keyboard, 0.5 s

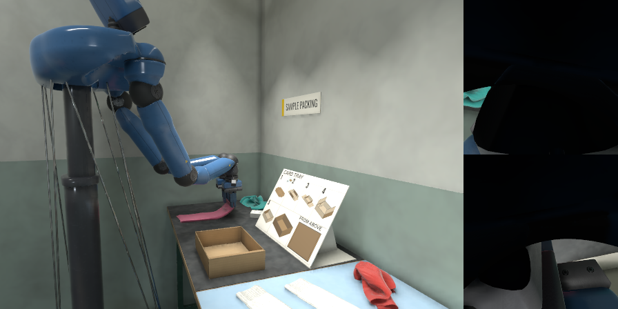R 4 394 1391, 5 100 2, 95 -5 30, 3. L -31 395 1482, 5 100 2, -95 5 -30, 9. Base. Camera 462, 0 10 100, 100 1 0

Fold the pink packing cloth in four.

R> a9 r37 s3 i1 l5 L> a7 r37 s2 i1 l5 x2
